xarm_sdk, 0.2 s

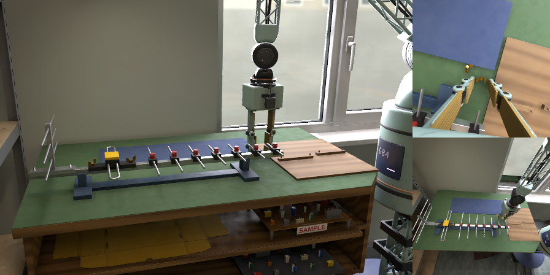R 529 -175 831, 0 0 -100, -99 -13 0, 45. Base. Camera 1041 1078 1293, -23 -93 -29, -97 24 0
arm.set_servo_cartesian([529.0, -175.3, 831.4, 179.9, -0.1, -82.3])
arm.set_gripper_position(217)
base.move(0.0, 0.0, 0.0)

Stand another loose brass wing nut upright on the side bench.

arm.set_servo_cartesian([529.6, -175.8, 825.9, 180.0, -0.2, -82.4])
base.move(0.1, 0.1, 0.0)
